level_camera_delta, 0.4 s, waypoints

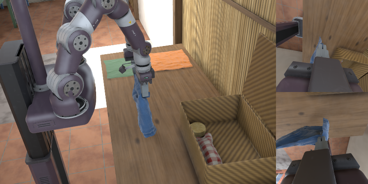R -23 704 1071, 0 100 1, 25 1 -97, 3. L -68 705 1286, -1 100 0, 98 1 20, 2. Base. Camera 1011, -4 54 84, 100 8 0

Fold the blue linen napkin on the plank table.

R508500500505501494503 L508500502500500500498 B500500500
